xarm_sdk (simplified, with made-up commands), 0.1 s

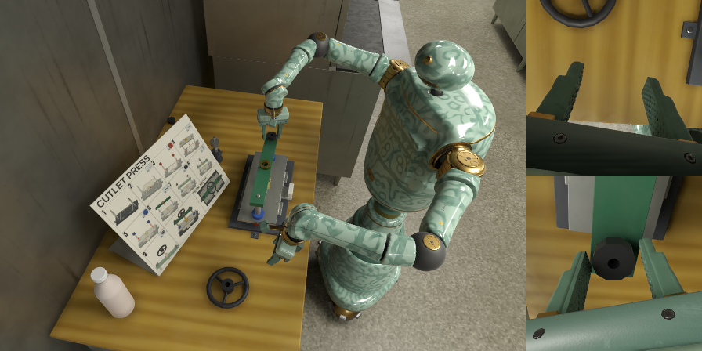R 513 -176 1128, 0 1 -100, 100 4 0, 48. L 586 319 1119, 32 -14 -94, -42 -91 -1, 58. Base. Camera 719 810 2051, -12 -64 -76, -99 15 3
right.set_servo_cartesian([512.8, -176.5, 1128.1, 179.9, -0.3, 92.4])
right.set_gripper_position(372)
left.set_servo_cartesian([585.7, 319.0, 1119.0, -179.7, -20.3, -24.9])
left.set_gripper_position(449)
base.move(0.0, 0.0, 0.0)

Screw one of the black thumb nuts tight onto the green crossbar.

right.set_servo_cartesian([512.5, -176.5, 1127.6, 180.0, -0.3, 118.4])
left.set_servo_cartesian([585.6, 318.9, 1119.1, -179.6, -20.3, -24.9])
